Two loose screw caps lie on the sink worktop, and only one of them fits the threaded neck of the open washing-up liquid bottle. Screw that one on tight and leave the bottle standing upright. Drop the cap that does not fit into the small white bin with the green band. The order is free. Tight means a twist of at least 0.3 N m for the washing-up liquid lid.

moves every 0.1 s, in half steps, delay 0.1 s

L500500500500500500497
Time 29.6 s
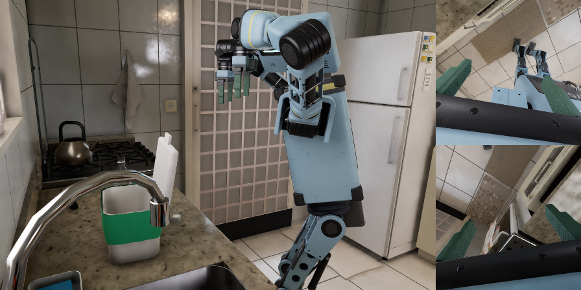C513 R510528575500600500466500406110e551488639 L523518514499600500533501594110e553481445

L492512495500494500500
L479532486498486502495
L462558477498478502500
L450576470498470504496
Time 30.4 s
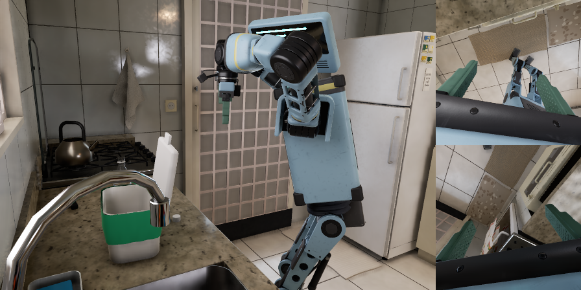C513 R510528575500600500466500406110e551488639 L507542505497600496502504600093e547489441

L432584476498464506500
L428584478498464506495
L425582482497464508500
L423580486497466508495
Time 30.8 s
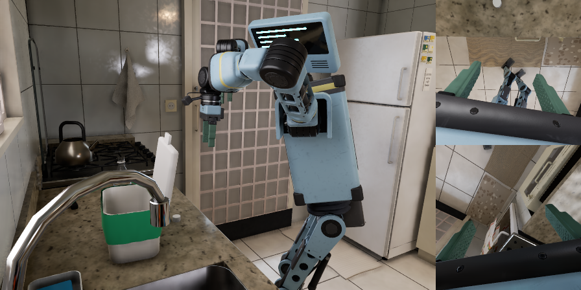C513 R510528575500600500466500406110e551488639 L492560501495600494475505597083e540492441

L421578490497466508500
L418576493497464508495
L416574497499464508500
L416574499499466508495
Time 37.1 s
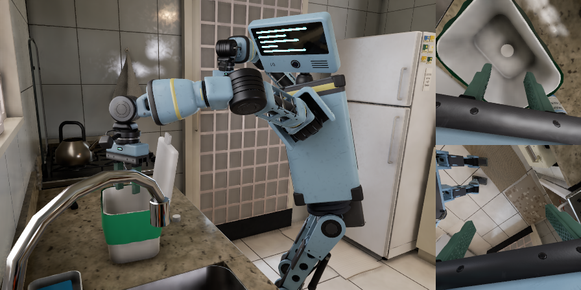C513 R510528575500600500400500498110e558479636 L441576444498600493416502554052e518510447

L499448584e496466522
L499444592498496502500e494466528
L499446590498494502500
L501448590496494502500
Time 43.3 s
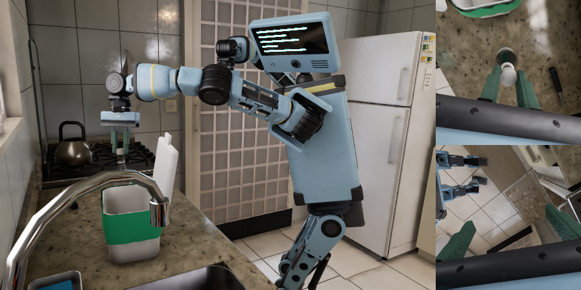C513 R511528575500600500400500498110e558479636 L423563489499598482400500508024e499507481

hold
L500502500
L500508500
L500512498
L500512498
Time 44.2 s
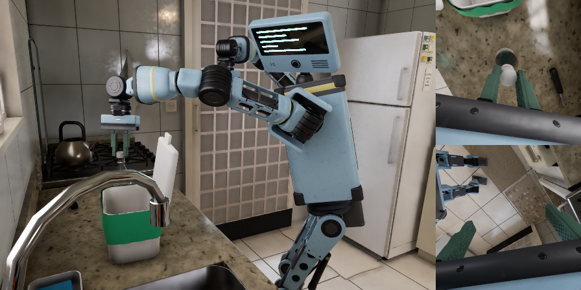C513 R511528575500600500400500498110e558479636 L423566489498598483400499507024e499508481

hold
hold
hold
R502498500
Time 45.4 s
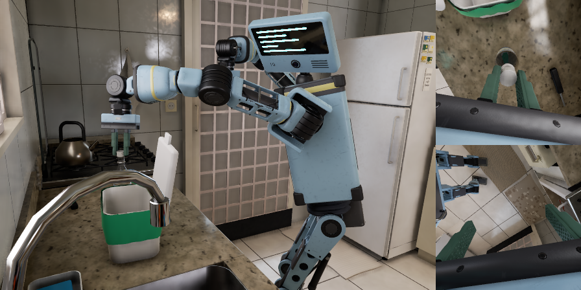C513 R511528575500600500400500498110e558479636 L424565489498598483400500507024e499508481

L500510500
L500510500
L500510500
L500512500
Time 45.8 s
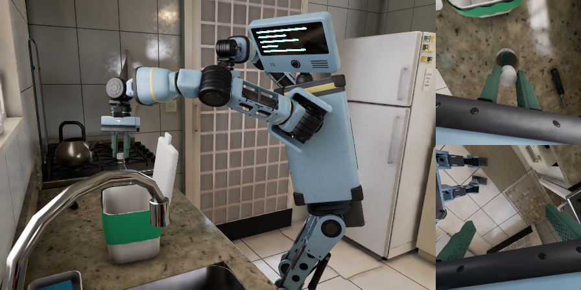C513 R510528575500600500400500498110e558479636 L424567489499598483400500507024e499508480

L500512500
L500510500
L500500500
hold
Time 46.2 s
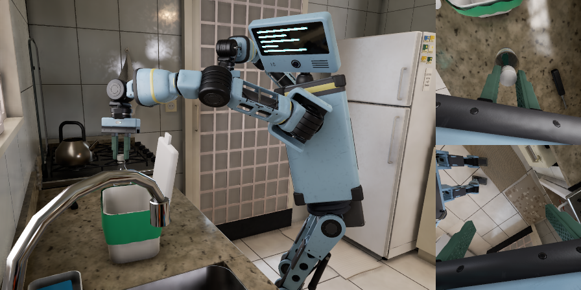C513 R511528575500600500400500498110e558479636 L424568489498598482400500507024e499509480

L498500500
hold
hold
hold
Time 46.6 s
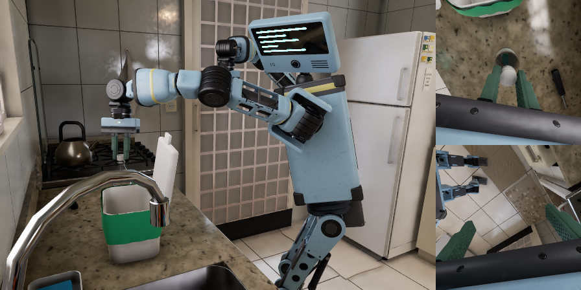C513 R511528575500600500400500498110e558479636 L424568489499598482400500507024e499509480

L500500500500500500515
hold
hold
hold
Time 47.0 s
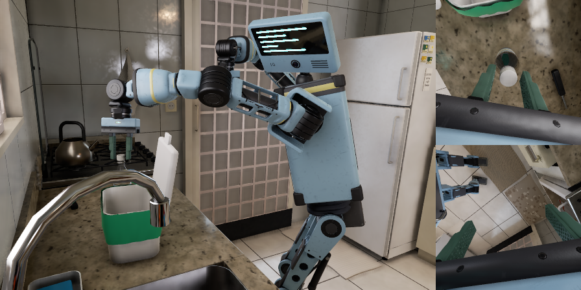C513 R510528575500600500400500498110e558479636 L424568489499598482400500507039e499509480

L500500500506500500500
L500502502514500499500
L500502502520500498500
L502504502524500498500
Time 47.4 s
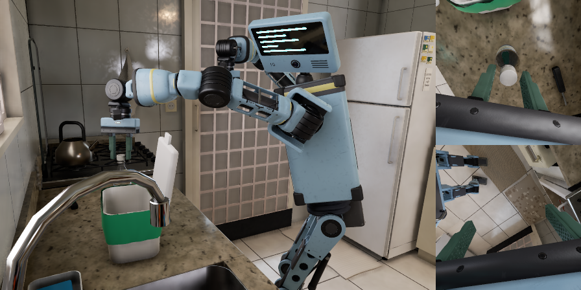C513 R510528575500600500400500498110e558479636 L424568489499599489400500507039e499509479

L502502502520482500500
L500500500510450501500
L500500500502422500500
L500500502500406500500
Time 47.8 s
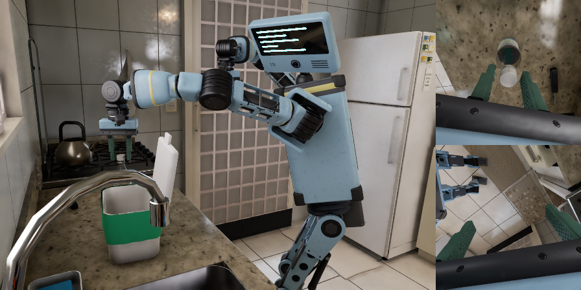C513 R510528575500600500400500498110e558479636 L424568489500600500401500483039e500511476

L500500500500400500500
L500500500500400500500
L500500500500398500500
L500498500500398500500e498496504
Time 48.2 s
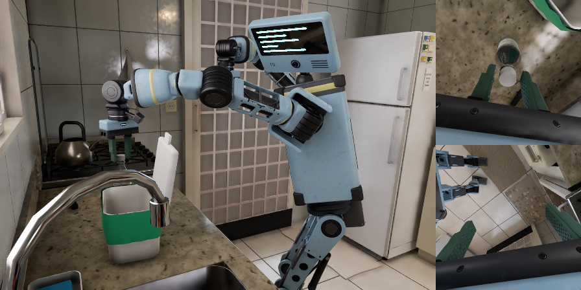C513 R510528575500600500400500498110e558479636 L424569489500600500439500421039e500509477

L500498500500398500500
L500500500500398500500
L500500500500398500500e500498502
L500500500500398500500
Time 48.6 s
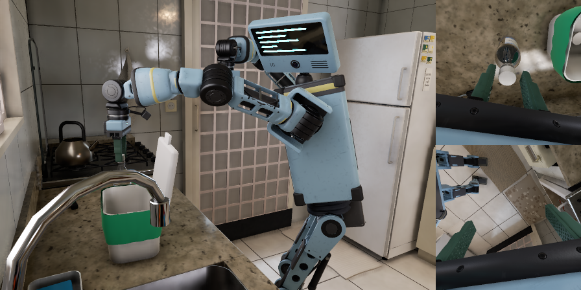C513 R510528575500600500400500498110e558479636 L424568490500600500511500401039e500507478

L500500500500398500500
L500502500500400500500e496504498
L500500500500398500500
L500500498500398500500e496502500
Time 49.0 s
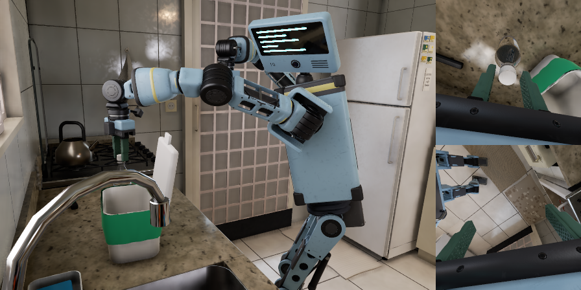C513 R510528575500600500400500498110e558479636 L424568489500600500576500435039e500507479

L500498502500398500500e496504500
L500502500500398500500
L500502500500398500500
L500500500500398500500e498502500
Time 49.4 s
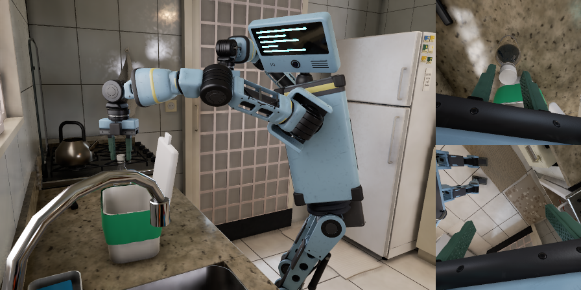C513 R510528575500600500400500498110e558479636 L424569489500600500600500506039e500508478

L500498500500412500500
L500500498500436500500
L500500500500462500500
hold
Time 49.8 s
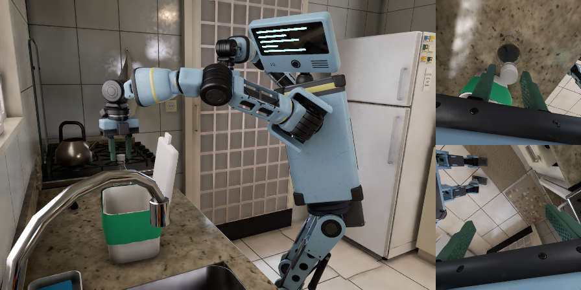C513 R510528575500600500400500498110e558479636 L424568489500600500580500559039e500507479

hold
hold
L500500500500500500461
hold
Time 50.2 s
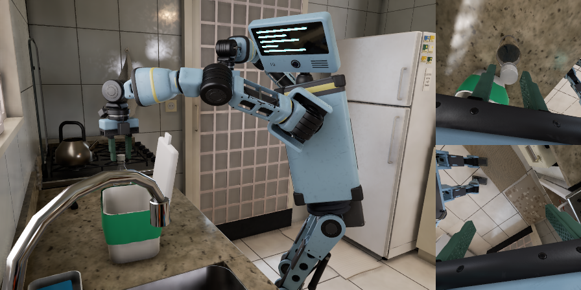C513 R510528575500600500400500498110e558479636 L424568489500600500578500562038e500507479

hold
hold
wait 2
L500504500500514500500
L500506500500532500500
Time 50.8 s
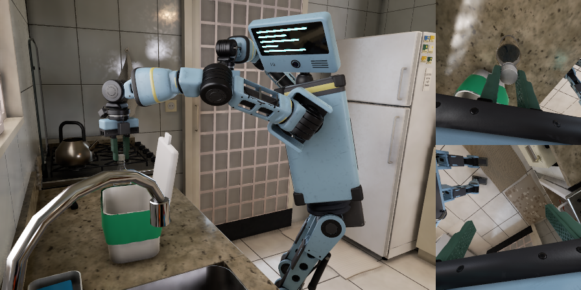C513 R510528575500600500400500498110e558479636 L424568489500600500578500562024e500507479

L500506500500562500500
L500508500500592498500
L500508498500606498500e499516488
L502508498500608498500e499516486
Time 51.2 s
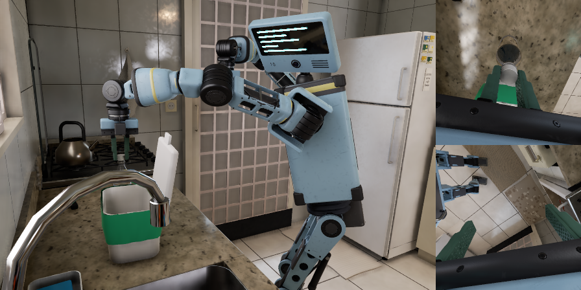C513 R511528575500600500400500498110e558479636 L424568490500600500597500523024e500508479

L502508498500608498500
L502508498500608498500
L500508496500608500500
L500508496500608500500
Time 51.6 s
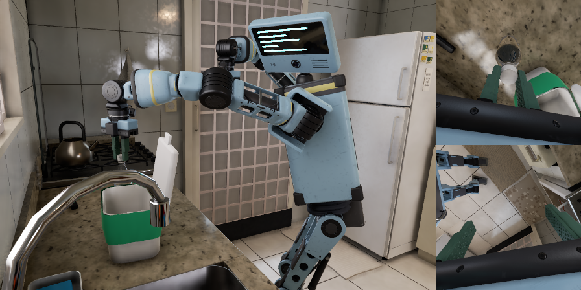C513 R511528575500600500400500498110e558479636 L424568490500600500584500446024e500510477

L500508498498610500500
L500508498498610500500
L500508496498608498500e499518492
L500508496498608498500e496518494
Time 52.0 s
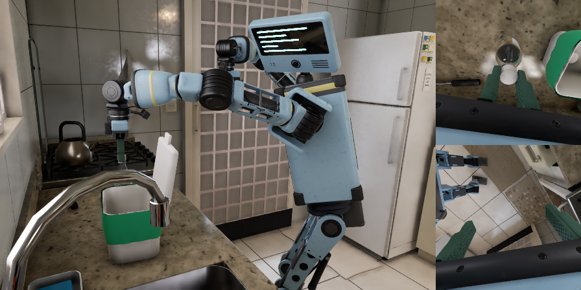C513 R511528575500600500400500498110e558479636 L424568490499600500519501402024e500511476

L500510494500608500500
L500510494500610500500
L500510496498610500500
L498510496498608500500
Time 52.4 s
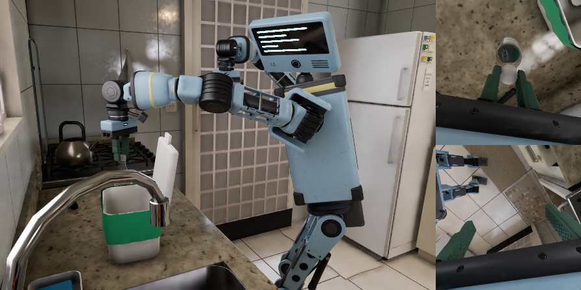C513 R511528575500600500400500498110e558479636 L424568490500600501443501418024e499513474

L498510496498608500500
L498510496498608500500
L498510496498610502500e499510492
L498510496498610502500e497514490
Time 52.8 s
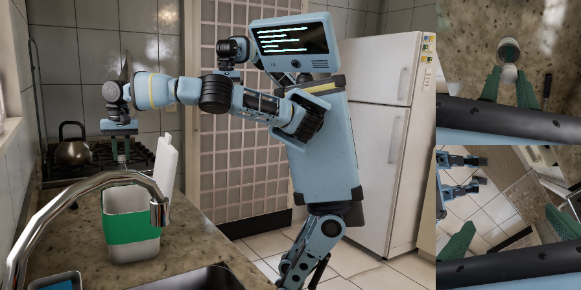C513 R511528575500600500400500498110e558479636 L424569490500600501401500484024e499514474

L498510494500608500500
L496510494500608500500
L496510496500608502500
L498510498498604502500
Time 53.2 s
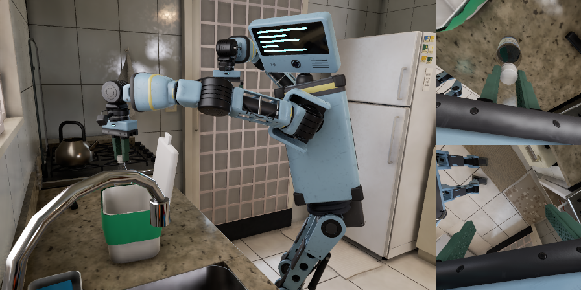C513 R511528575500600500400500498110e558479636 L424569490501600501420500560024e499516473

L498510496500582502500
L496510498500556500500
L498510498500530500500
L498510500
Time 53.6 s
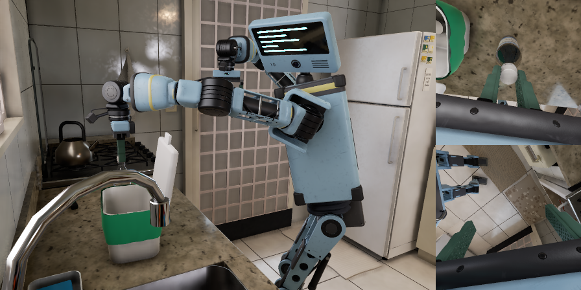C513 R511528575500600500400500498110e558479636 L424569489500600500468500595024e499516473

hold
hold
R490518495490502503500 L505500508
R483536493479506506500 L517490519
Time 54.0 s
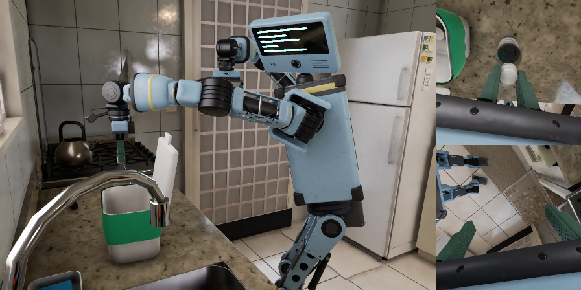C513 R511528575500600500400500498110e558479636 L424569489500600500472500596024e499516473

R477550492473508508500 L541484545e517486469
R477554488469510510500 L563482567
R477558486465510509500 L574488578502500498500
R477558488465508509500 L574496578
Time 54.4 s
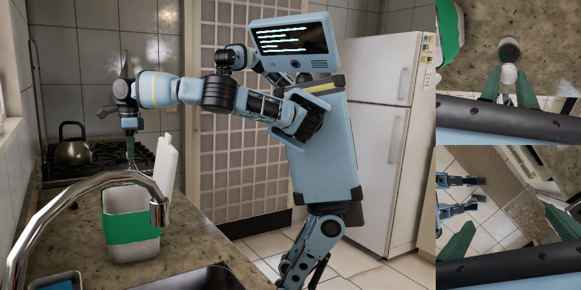C513 R506537573493598482400494504110e556484645 L432566498499600500472500596024e503513467

R473558490465508509500 L572498580
R473556488465508507500 L574498580e506488496
R475556488465508507500 L576498580
R477556488465508507500 L574498578
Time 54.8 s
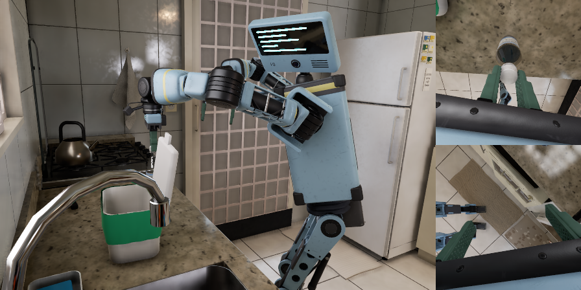C513 R500550570485589458401490512110e553494656 L448566515500600500472500596024e506509464

R477556488463508505500e493556542 L574498578
R475554488463508505500e489564535 L574500580
R475552490465508505500e489572533 L574498578
R475552488463508505500e490578529 L570496576500500500500
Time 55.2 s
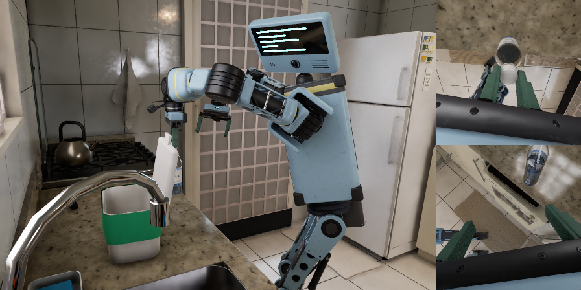C513 R495562568478575437403490521110e550507664 L464566532500600500472500596024e505506467

R477554490463506505500e490592527 L561498565
R477554490463506505500e492610525 L548500552
R475548488463506505500 L533498537
R475550488464504503500 L522498522
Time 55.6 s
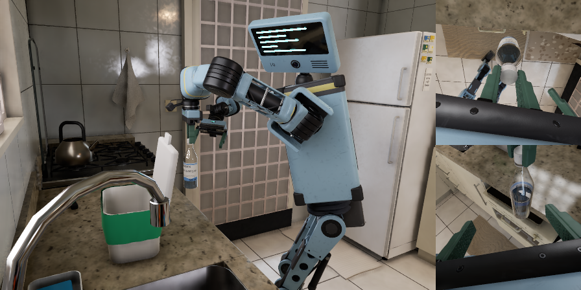C513 R489574565473555421404493528110e548527670 L478566546500600500472500596024e504501475

R477550488464504503500 L511498511
R479550490466504503500
R485544493476504502500
R491534493486502501500
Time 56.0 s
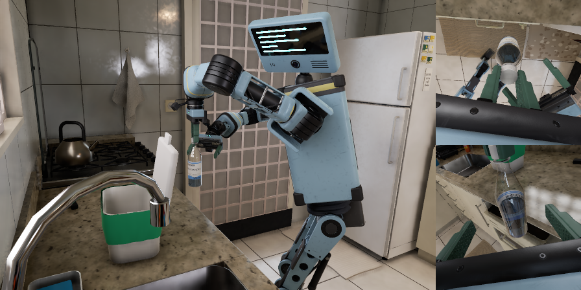C513 R484585563469532410405499532110e551559670 L481566550500600500472500596024e504500477

R494516494
R500508496
L500500500
hold
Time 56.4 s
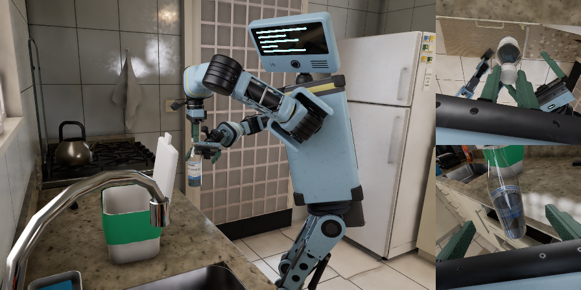C513 R483589562468526409406500533110e553568668 L481565549500600500472500596024e504500477

hold
R493504483
R487510463500500500490
R479518440
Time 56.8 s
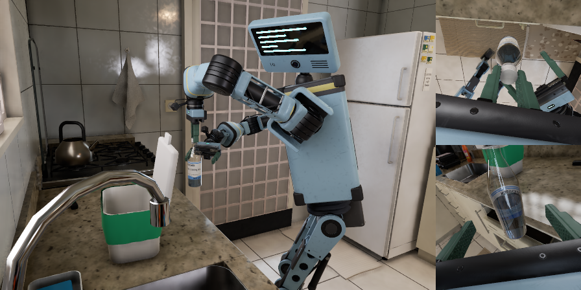C513 R482590561468526409406500533110e552568667 L481566550500600500472500596024e504500477

R476520430500500500480
R479518436
R484512453500502500490
R488508471
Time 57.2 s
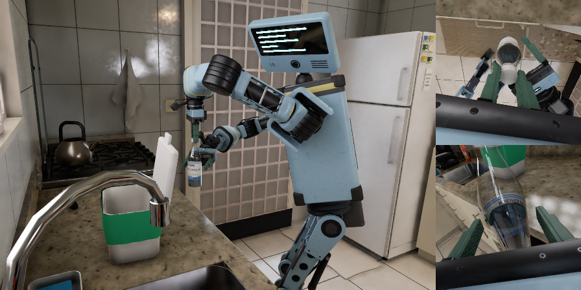C513 R478593548469526409405500532083e546571655 L480566549500600500472500596024e504500477

R493506483
R497504492
hold
hold
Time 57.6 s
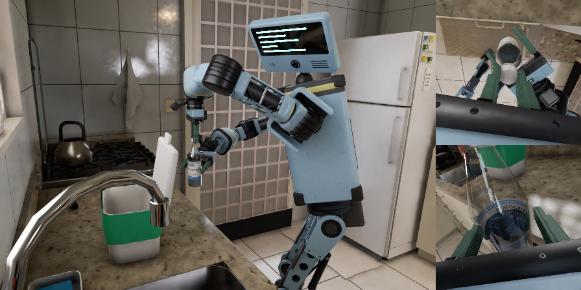C513 R476595543468526409406500533076e545572650 L480566549500600500472500596024e504500477

R502500500500500500472
hold
hold
hold
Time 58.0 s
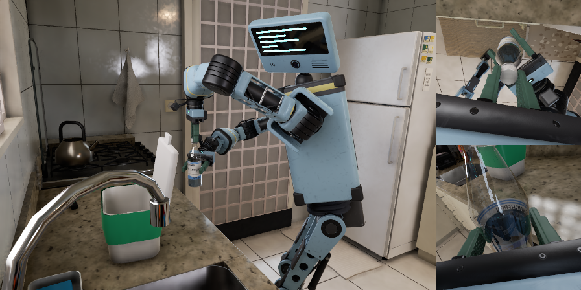C513 R476595543468526409406500533056e545572650 L480566550500600500472500596024e504500477

hold
R500498500500500500492
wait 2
R500500500
L500500500500506500500
L500500500500532500500
L500498500500560500500
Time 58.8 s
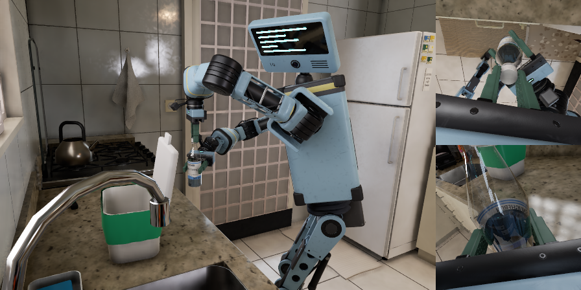C513 R476595543468526409406500534055e545572650 L480566550500600500474500596024e504500477

L500498500500562500500
L502500500500550500500e494514498
L502500500500532500500
hold
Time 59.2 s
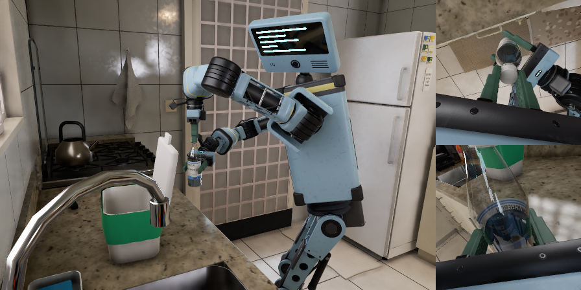C513 R476595543466526409406500535055e545571650 L480566550500600500512500599024e503502476

hold
hold
hold
R502500498500494500525
hold
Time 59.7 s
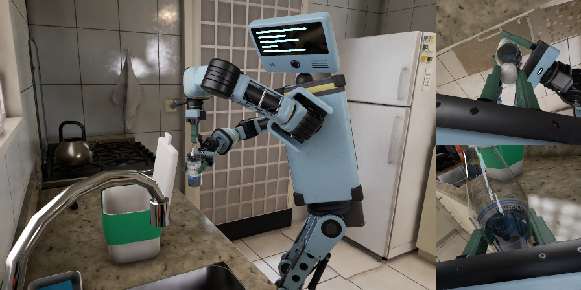C513 R476595543466526409406500535055e545571650 L480566549500600500516500599024e503503476

hold
hold
R502500502500500500503 L498498498
R505496514 L489498489
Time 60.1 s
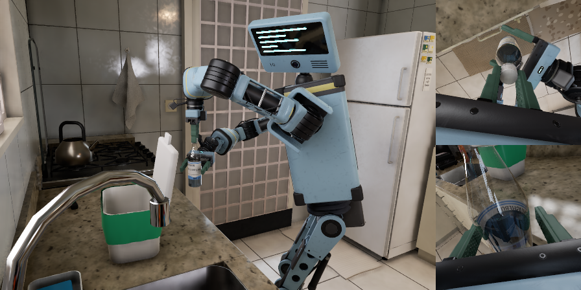C513 R476595543468526409406500533080e545572650 L481566550500600500518500598024e503503476

R512494531502500500507 L476498474500498500500
R518490554 L454498450500488500500
R524486570500500500506 L435498431500478500500
R526484576 L428500422500470500500
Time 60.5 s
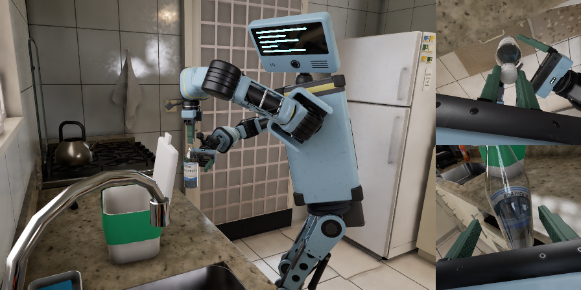C513 R478594550468526409406500533090e547571656 L475566544500600500514500599024e504504473

R526484574500500500504 L428500424498466500500e506518470
R521486560 L428498424498462502500e504522474
R515490543 L428498424500462502500e504516480
R508494521498498500500 L430498422500462502500
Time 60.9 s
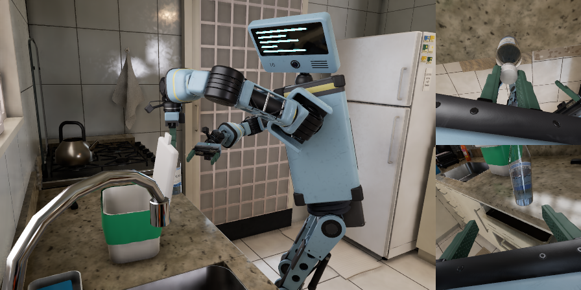C513 R484591565467526409406500534100e555569670 L459566527500600500489500599024e505508466

L430502422500462500500
L428500424500462500500
L428498424498462502500
L430500426498462502500
